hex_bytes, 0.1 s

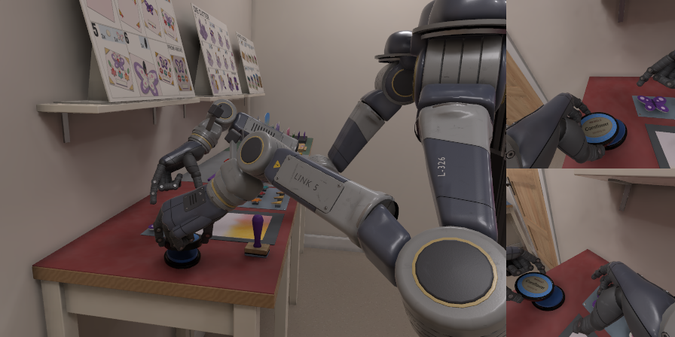R -163 237 769, 11 86 -50, -97 -2 -24, 59, tips 15 -4 125, 15 97 125, 6 44 74, -10 40 64, -21 38 58. L -124 270 621, -16 86 49, 96 3 26, 41, tips 15 -8 124, 14 -82 125, 6 -45 62, -10 -43 56, -22 -41 51. Base. Camera 1144, 0 22 98, 100 -1 0

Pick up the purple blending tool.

7B08087777F67F580B6118008008008008008008008008008007FE80D8008008007C67FE7D5804806803BAC800800800800800800800800800800800800800800800800800800
